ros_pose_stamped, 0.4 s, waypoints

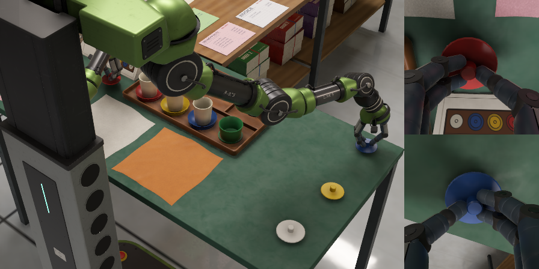R 702 -512 809, 0 0 -100, -49 87 0, 9, tips 0 -13 145, 12 14 147, -12 12 146. L 442 383 830, 0 0 -100, 7 100 0, 8, tips 0 12 145, 12 -15 146, -12 -12 146. Base. Camera -771 -979 2168, 58 45 -67, 61 -79 -1
right_pose: {position: {x: 0.7015, y: -0.5120, z: 0.8087}, orientation: {x: 0.254, y: -0.967, z: -0.001, w: 0.001}}
right_gripper: {position: 0.0087}
right_thumb: {thumb_x: 0.0000, thumb_y: -0.0125, thumb_z: 0.1446}
right_index: {index_x: 0.0115, index_y: 0.0144, index_z: 0.1465}
right_middle: {middle_x: -0.0115, middle_y: 0.0122, middle_z: 0.1458}
left_pose: {position: {x: 0.4416, y: 0.3831, z: 0.8297}, orientation: {x: 0.037, y: 0.999, z: -0.002, w: 0.002}}
left_gripper: {position: 0.0079}
left_thumb: {thumb_x: 0.0000, thumb_y: 0.0119, thumb_z: 0.1448}
left_index: {index_x: 0.0115, index_y: -0.0146, index_z: 0.1464}
left_middle: {middle_x: -0.0115, middle_y: -0.0116, middle_z: 0.1461}
base: {forward: 0.0000, left: 0.0000, turn_left: 0.000}

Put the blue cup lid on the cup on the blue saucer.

right_pose: {position: {x: 0.7015, y: -0.5121, z: 0.8087}, orientation: {x: 0.254, y: -0.967, z: -0.001, w: 0.001}}
right_gripper: {position: 0.0000}
right_thumb: {thumb_x: 0.0000, thumb_y: -0.0073, thumb_z: 0.1430}
right_index: {index_x: 0.0115, index_y: 0.0082, index_z: 0.1442}
right_middle: {middle_x: -0.0115, middle_y: 0.0101, middle_z: 0.1451}
left_pose: {position: {x: 0.4432, y: 0.3776, z: 0.9042}, orientation: {x: 0.089, y: 0.996, z: -0.001, w: 0.002}}
left_gripper: {position: 0.0000}
left_thumb: {thumb_x: 0.0000, thumb_y: 0.0047, thumb_z: 0.1420}
left_index: {index_x: 0.0115, index_y: -0.0080, index_z: 0.1441}
left_middle: {middle_x: -0.0115, middle_y: -0.0066, middle_z: 0.1441}
base: {forward: 0.0002, left: 0.0003, turn_left: 0.000}
